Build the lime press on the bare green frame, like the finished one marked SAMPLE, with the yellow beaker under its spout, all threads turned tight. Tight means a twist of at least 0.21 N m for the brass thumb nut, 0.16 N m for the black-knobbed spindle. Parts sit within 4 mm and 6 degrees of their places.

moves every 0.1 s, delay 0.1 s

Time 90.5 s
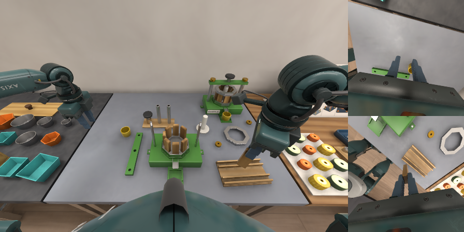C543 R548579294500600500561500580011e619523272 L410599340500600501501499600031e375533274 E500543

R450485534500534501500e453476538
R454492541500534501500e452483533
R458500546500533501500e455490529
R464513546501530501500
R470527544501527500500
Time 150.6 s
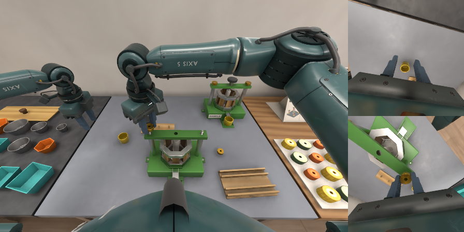C543 R478582317499600500439499421027e553523308 L410599341500600501501499600044e375535274 E500543

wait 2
R500500500
R498501501
R498503501
R499504500
R500505500
R500505500
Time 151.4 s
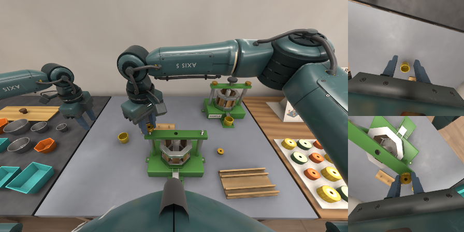C543 R477583317499600500438499421027e552524308 L410599340500600501501499600044e375535274 E500543

R500505500500500499500
R500505500
R500504500
hold
hold
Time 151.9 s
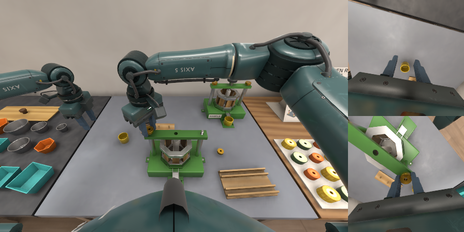C543 R477585317500600500438500421027e552525308 L410599340500600501501499600044e375535274 E500543

hold
hold
R501499500500524500500
R501499500500549500500
R501499500500559500500e499488497
R501499500500560500500
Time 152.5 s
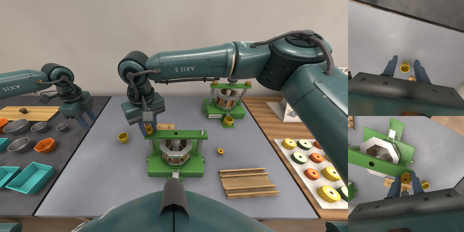C543 R477585317500600499410500456027e552524308 L410599340500600501501499600044e375535274 E500543

R500499499500560500500
R500499499500561500500
R500499499500560500500
R499499499500560500500e497488496
R499499500500560500500
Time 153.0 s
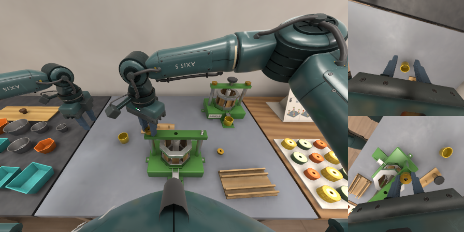C543 R478586317500600499421500562027e551519306 L410599340500600501501499600044e375535274 E500543

R499499500500560500500
R498499500500560499500e494486494
R498499500500560499500
R498499501501560500500
R498499501501560500500e493484492
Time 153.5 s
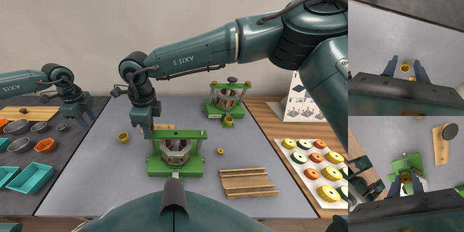C543 R478586317500600499520501598027e549512304 L410599341500600501501499600044e375535274 E500543

R498499502500560500500
R498499502501560500500
R499499502501560500500e490483489
R499499503501560500500
R499499503501560499500
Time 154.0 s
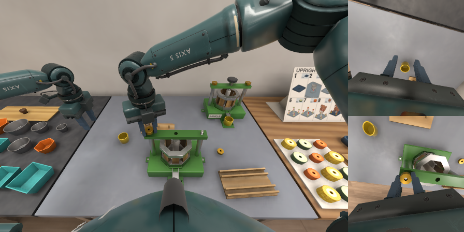C543 R477586316499600499597501526027e546504299 L410599341500600501501499600044e375535274 E500543

R500499503501560499500
R500499503501561499500
R500499503501561499500
R501499503500561499500e489489489
R501499503500556499500
